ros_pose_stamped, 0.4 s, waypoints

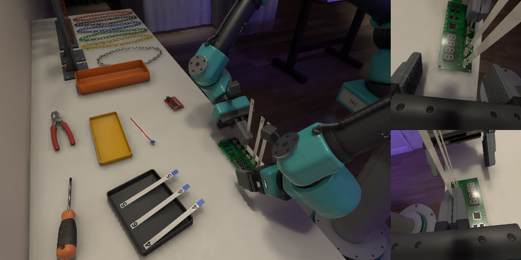R 639 -34 63, -13 91 -40, 99 14 -2, 0. L 641 56 40, 12 -78 -62, -99 -15 0, 94. Camera 912 395 517, -23 -72 -66, -95 30 1
right_pose: {position: {x: 0.6387, y: -0.0345, z: 0.0626}, orientation: {x: -0.554, y: -0.628, z: -0.352, w: 0.418}}
right_gripper: {position: 0.0000}
left_pose: {position: {x: 0.6410, y: 0.0557, z: 0.0400}, orientation: {x: 0.680, y: -0.589, z: 0.332, w: 0.283}}
left_gripper: {position: 0.0940}

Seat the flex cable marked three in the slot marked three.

right_pose: {position: {x: 0.6368, y: -0.0339, z: 0.0606}, orientation: {x: -0.554, y: -0.629, z: -0.352, w: 0.417}}
left_pose: {position: {x: 0.6398, y: 0.0518, z: 0.0360}, orientation: {x: 0.681, y: -0.589, z: 0.332, w: 0.283}}
